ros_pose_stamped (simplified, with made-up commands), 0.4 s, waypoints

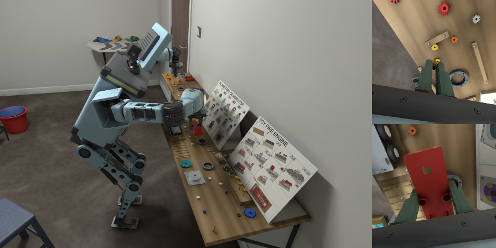R 493 -114 98, 0 0 -100, 97 26 0, 49. L 358 754 95, 0 0 -100, 90 -43 0, 8. Base. Camera 391 -1377 871, 3 86 -51, 100 -2 4
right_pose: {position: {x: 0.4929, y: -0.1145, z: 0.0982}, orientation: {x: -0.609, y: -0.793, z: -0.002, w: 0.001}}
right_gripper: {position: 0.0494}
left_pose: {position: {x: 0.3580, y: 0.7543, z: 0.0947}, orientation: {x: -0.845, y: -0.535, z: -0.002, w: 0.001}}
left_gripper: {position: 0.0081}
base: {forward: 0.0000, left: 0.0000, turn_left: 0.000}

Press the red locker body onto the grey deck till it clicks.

right_pose: {position: {x: 0.4879, y: -0.1075, z: 0.1006}, orientation: {x: -0.476, y: -0.879, z: -0.002, w: 0.001}}
right_gripper: {position: 0.0401}
left_pose: {position: {x: 0.3585, y: 0.7106, z: 0.0952}, orientation: {x: -0.844, y: -0.536, z: -0.002, w: 0.001}}
left_gripper: {position: 0.0002}
